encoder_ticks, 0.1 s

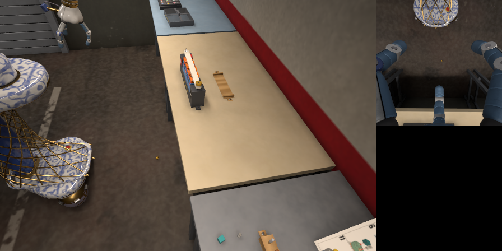R joints 5 15 12 100 -1 83 -54, 413 34 1124, -30 0 -96, 47 87 -14, 111, tips 0 -64 147, 55 31 147, -55 32 146. Torso joints 585. Base. Camera 728 -962 1607, 15 64 -75, 98 -19 3
2108,2213,2180,3184,2038,2993,1433,111,0,-64,147,55,31,147,-55,32,146,585,0,0,2048

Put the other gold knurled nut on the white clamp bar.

2109,2210,2181,3177,2038,3002,1433,111,0,-64,147,55,32,147,-55,31,147,571,0,0,2048
